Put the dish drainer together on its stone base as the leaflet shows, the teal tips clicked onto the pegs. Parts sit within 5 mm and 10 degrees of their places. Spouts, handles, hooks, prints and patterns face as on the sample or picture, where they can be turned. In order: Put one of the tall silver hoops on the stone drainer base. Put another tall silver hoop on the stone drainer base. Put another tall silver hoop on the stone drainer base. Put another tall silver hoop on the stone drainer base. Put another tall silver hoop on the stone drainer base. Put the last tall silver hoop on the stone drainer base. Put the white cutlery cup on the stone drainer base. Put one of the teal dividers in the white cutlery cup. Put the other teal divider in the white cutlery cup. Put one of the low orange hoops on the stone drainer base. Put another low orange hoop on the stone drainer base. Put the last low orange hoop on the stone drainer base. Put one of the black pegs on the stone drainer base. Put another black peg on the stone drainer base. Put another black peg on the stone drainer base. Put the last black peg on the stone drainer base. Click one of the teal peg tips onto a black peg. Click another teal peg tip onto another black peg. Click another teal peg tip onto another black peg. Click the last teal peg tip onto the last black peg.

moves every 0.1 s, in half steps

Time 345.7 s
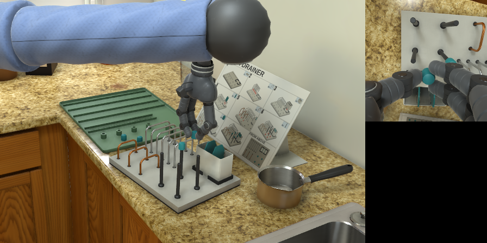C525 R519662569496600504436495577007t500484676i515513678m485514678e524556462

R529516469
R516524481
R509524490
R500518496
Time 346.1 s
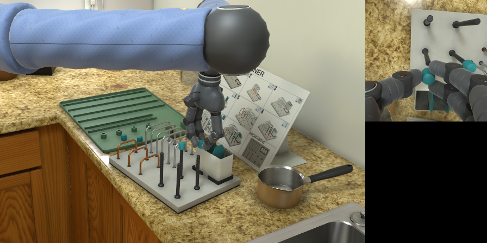C525 R523667566497600503436496577007t500484676i515513678m485514678e524560458

R497512499
hold
hold
hold
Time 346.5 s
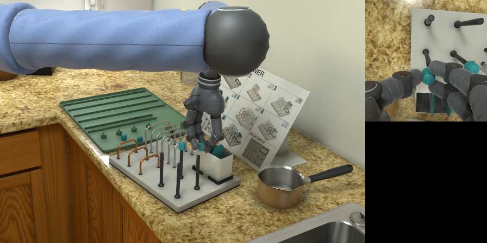C525 R523669566497600503436496577007t500484676i515513678m485514678e524561458

R488500496501500497500
R480504493500500496500
R483508494
R490508497
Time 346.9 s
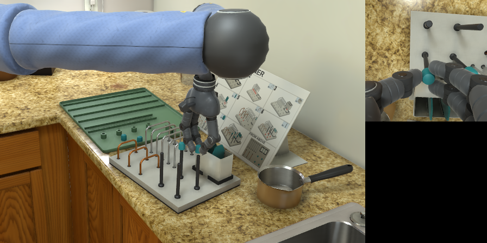C525 R521670565499600503436497577007t500484676i515513678m485514678e524562458

R498510501
R498510501e500500500
R497512499
R496510500
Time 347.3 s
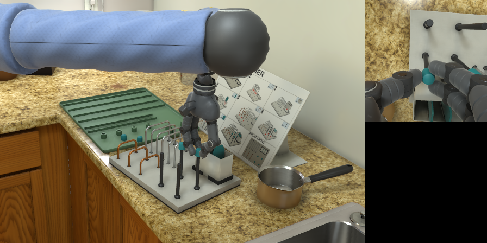C525 R521673565499600503436497577007t500484676i515513678m485514678e524561458

R496508500
hold
hold
hold
R497500499t500503499i500497499m500496499
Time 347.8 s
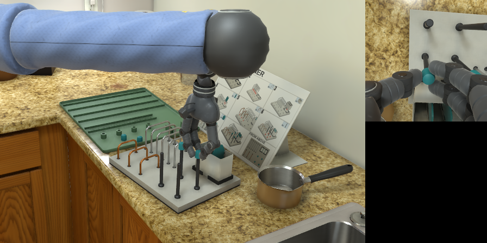C525 R521674565499600503436497577007t500484676i515513678m485514678e524562458

R497504499t500499500i500499500m500499500
R496508500t500499500i500502500m500501500
R496506500t500498500i500503500m500503500
Rt500497500i500505500m500504500
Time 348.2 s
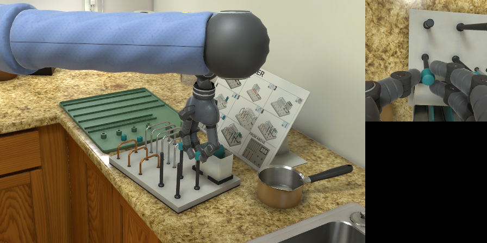C525 R521676565499600503436497577012t500481677i515515678m485516679e524562459

R497500499t500496500m500504500
Rt500498500i500505500m500503500
Ri500503500
R496494500
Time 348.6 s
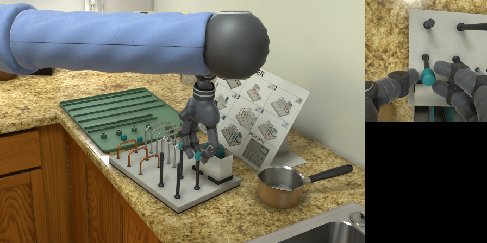C525 R521676565499600503436497577019t500479677i515520678m485520679e524562459

R496484500
R496474500
R497470499
R496470501t500504500i500495500m500495500
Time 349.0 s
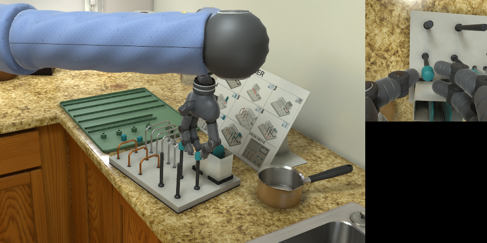C525 R521672565499600503436497577019t500479677i515520678m485520679e524562458

R489476511497500499500t500505500i500494500m500494500
R485486517495500498500t500505500i500494500m500494500
R486494514495500498500t500505500i500494500m500494500
Rt500505500i500494500m500494500
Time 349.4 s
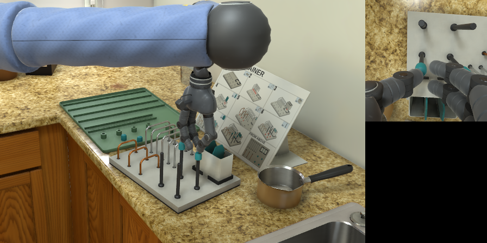C525 R519670567500600500436499577005t500485677i515512679m485512679e525559462

Rt500505500i500494499m500493499
Rt500505500i500495499
R497500499t500502499i500498499m500498499
R498502501t500504498i500496499m500496499e500496504
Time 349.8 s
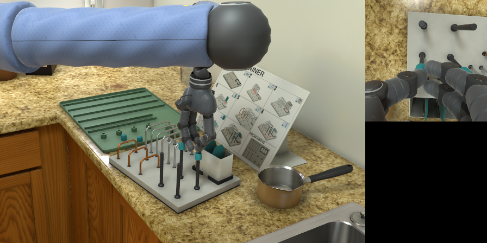C525 R519670567500600501436499577000t500490676i515507678m485507678e525559463

R496504501t500506497i500494498m500494498
R498506501t500506498
R505514490t500503499i500497499m500497499
R511522483t500501500i500499499m500499499
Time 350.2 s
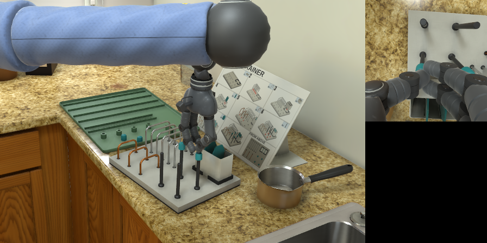C525 R520671567500600501436499577000t500494674i515505677m485505677e525559463

R507530484t500502499i500497498m500496498
R503534490t500502500i500495498m500495498
R499532496t500499502
hold
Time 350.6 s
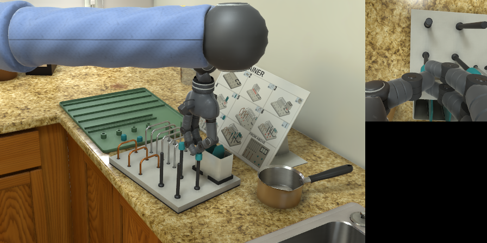C525 R521672566500600501436499577000t500500670i515507677m485507678e525560461

hold
hold
R496518495
R494508496
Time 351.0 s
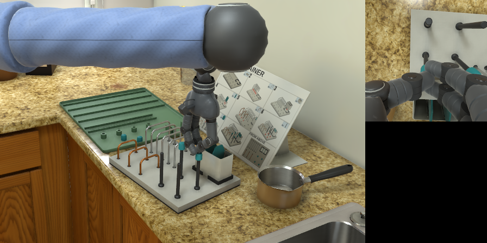C525 R521672566500600501436499577000t500500670i515507678m485507678e525560461

R493494498
R491482499
R492472501
R492466501
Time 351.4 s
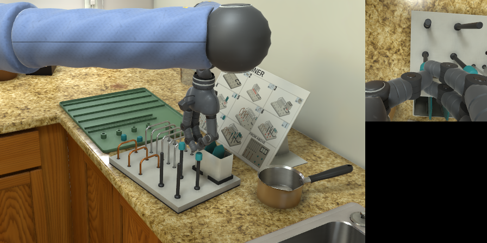C525 R521669566500600501436499577000t500497673i515506678m485506678e524560461

R493470498
R495476498e497488497
R495472504500498500500e497484499
R493466509500496500500t500497502i500497499m500497499e500492504
